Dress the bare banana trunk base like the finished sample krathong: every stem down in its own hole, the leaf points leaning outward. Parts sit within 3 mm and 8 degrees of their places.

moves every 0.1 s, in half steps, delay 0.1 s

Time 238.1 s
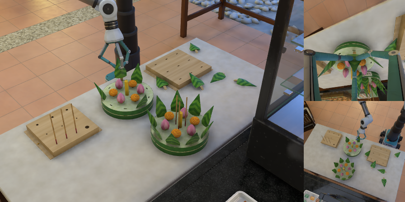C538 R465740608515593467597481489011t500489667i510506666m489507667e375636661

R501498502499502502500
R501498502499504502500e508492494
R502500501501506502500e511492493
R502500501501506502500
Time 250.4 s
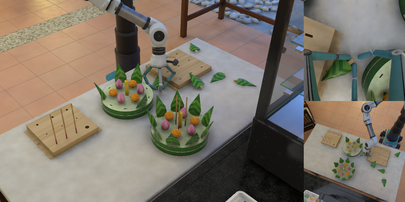C538 R509767603501598479417489445020t500484667i515508667m486508667e432653649

Rt500505500i496498500m504498500
Rt500500501i496498500m504498500
R499498502t500499500i496498500m499500500
R499500502i496498501m499500500
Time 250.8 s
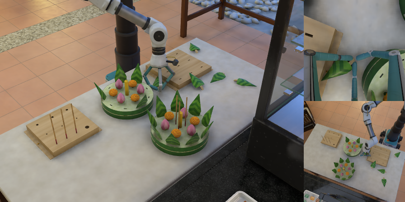C538 R509767603501598479417489445011t500488668i509505667m489507668e432653649

Ri496498501
Ri496497500
Ri499499499
Rt500502499i498499498m503498498
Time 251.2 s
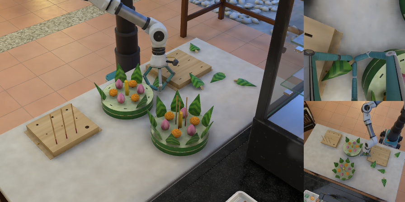C538 R509767603501598479417489445008t500487667i505503668m488507668e432653649

Rt500503499i498499498m504497498
Rt500503498i497499498
Rt500503499i498499499
R501498502
hold
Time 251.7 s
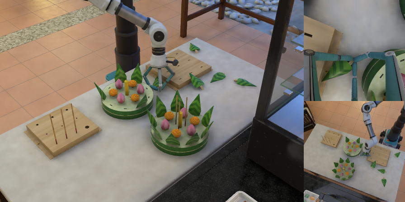C538 R509767603501598479417489445005t500489667i503502666m489507667e432653649

hold
R496472505
R488448511500496500500
R460432534499488502500
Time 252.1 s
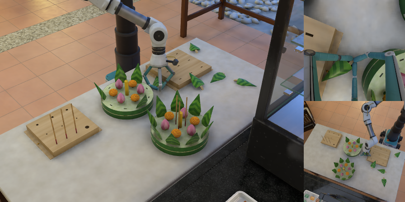C538 R509764603502598479418489444005t500489667i503502666m490507667e430652649

R431436561499476504500e403458496
R419448588500464506500e389458502
R427456603500454508500e400466507
R461462614500448508500e433476507
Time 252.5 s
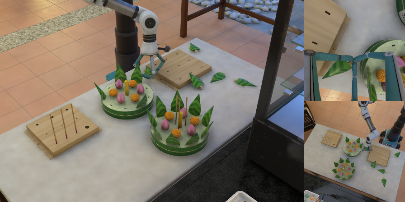C538 R496754616503598478430487430005t500489667i503502666m490507667e413645649

R500462615499444510500e472480502
R543466612499446510500e518488495
R575476602500452508500m503496497e557496490
R584506582500462506500
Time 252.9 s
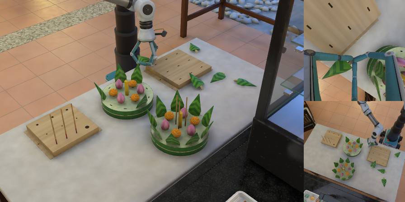C538 R500749635505598478457483412005t500489667i503502666m490507667e413642648

R574540560500474506500
R546560535501486504500i500500501m503497498
R522560517t500501500i501500501
R505540506501498498500
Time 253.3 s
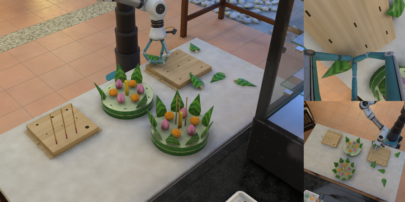C538 R510757643504598479468482407005t500489667i503502666m489507668e424648648

hold
Rm502497498
R499498502
hold
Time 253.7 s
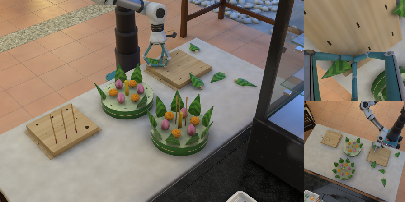C538 R510760643505598479468482407005t500488667i503502666m490507667e424649648

Rm502498499
Rt500501500m501499500
Rt500499500m499500500
Rt500498500i501501500m499501500
Rt500497500i502501500m498501500
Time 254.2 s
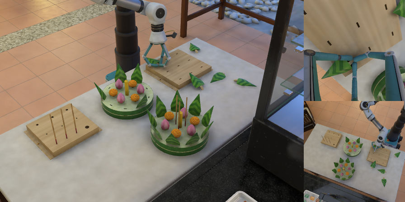C538 R510760643505598479468482407006t500488667i503502666m489507667e424649648

Rt500497500i503502500m497501500
Rt500494500i507504500m495502500
Rt500494501i509505501m497501500
Rt500494501m499500500
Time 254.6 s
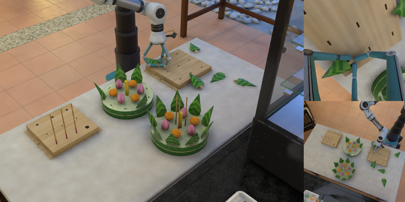C538 R510760643505598479468482407017t500483667i509505666m485509667e424649648

Ri504502501
hold
Ri501501500
hold
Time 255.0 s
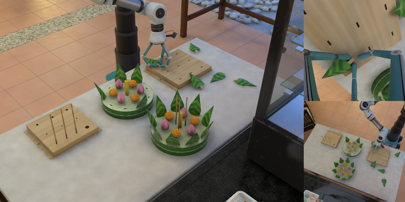C538 R510759643506598480468482407023t500481667i515509667m485509667e424649648

Rt500498502
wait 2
R507474496498498501500t500489502i506503500m494504500e503484497
R511450491496492501500t500486502i508504500m492505500e497470495
R503436503488470498500t500490500m494504500e478464495
R485442523480444498500t500502499i503502500
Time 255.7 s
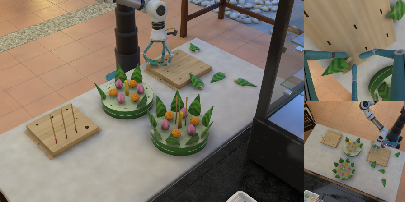C538 R512753641507597477473480406042t500468669i522512667m478513668e424645648

R467460540470424501500t500505499
R461472547463414503500t500504499
R463484545460412507500
R474488536458414508500t500501500e435522514
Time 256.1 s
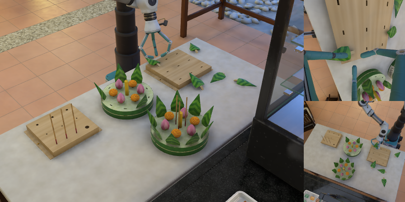C538 R506747647520592465520461410040t500473667i523513668m477513668e413644648

R494492513453416511500e449536516
R511494491450418514500e465532512
R520496477445418517500e473532513
R520498477442420520500e475532513
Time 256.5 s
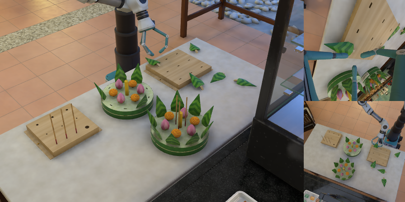C538 R508746646534581453562443446040t500474668i523513668m477513668e406649650

R511502485437422522500e472538517
R500506494434426524500e465538519
R477510522439436523500e452546527
R453514551448450520500e439550534
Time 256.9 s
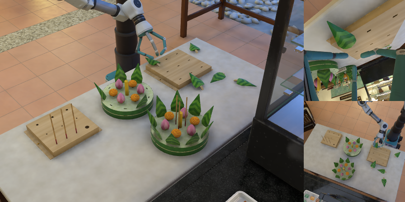C538 R509746644547567443582443501040t500474668i523513668m477513668e401656653

R433514584460464515500e436548537
R422518598467472513500e438548540
R429536595472478510500e457550537
R445554577476482509500e473554534
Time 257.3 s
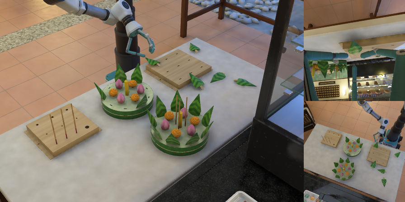C538 R497749658553559439584454529040t500474668i523513668m477513668e392665660

R478556537484488505500e490546526
R506544500
R517524484
R514510490
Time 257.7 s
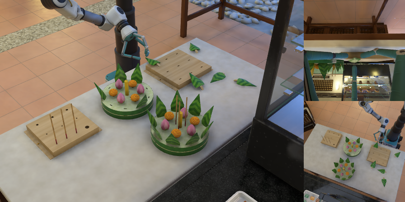C538 R495757661555555438583459537040t500474668i523513668m477513668e392672663

hold
hold
hold
R509498492493500508500
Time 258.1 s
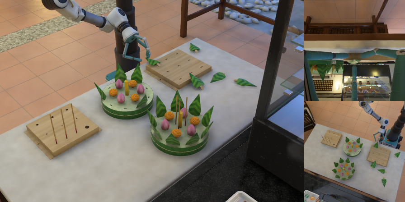C538 R496758661555556438583458537040t500474668i523513668m477513668e392672663

R518500481489498515500
R530500469489498515500
R534500464493500510500
R530500469
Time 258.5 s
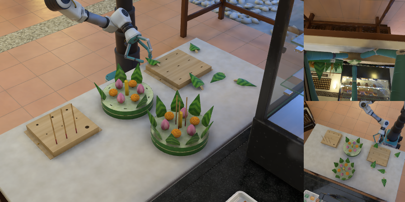C538 R500758656551556435586467539040t500474668i523513668m477513668e397673661

R524500476
R515500486
R508498494
hold
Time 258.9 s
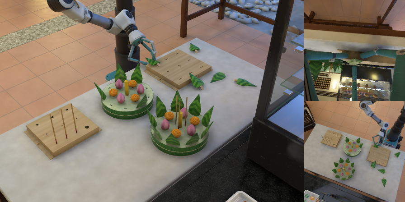C538 R503759652551556435586468539039t500474668i523513667m477513668e399673661

hold
Rt500503500i498498500m502498500
Rt500509500i493496500m507496500
Rt500512500i490494500m510494500
Rt500511500i490494500m510494500
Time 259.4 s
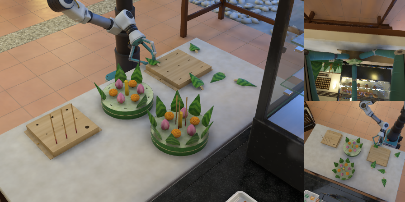C538 R503759652551556435586468539025t500483668i516509667m482510668e399673661

Rt500499499i500500499m502499498
Rt500498497i500501497m504498496
R499500502t500499497i500500497m505497496
R499492504t500505499i496498499m507496498
